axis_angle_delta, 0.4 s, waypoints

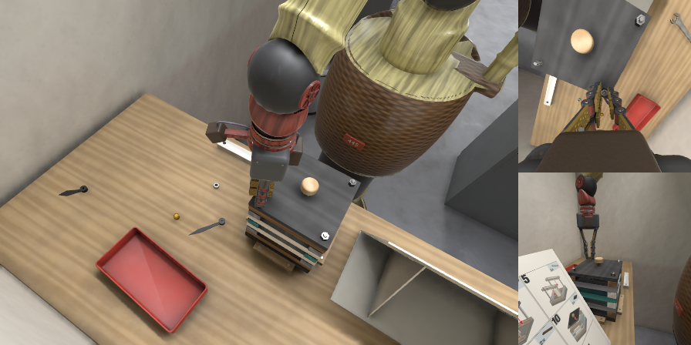R 563 -65 194, 0 0 -100, 84 54 0, 12. Base. Camera 813 65 695, -48 -27 -83, -60 80 8

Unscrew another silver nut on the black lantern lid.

position: -0.1 0.0 0.1; rotation: 0.02 0.05 1.00 3.1; gripper: 2.7
base: 0.0 0.0 0.0
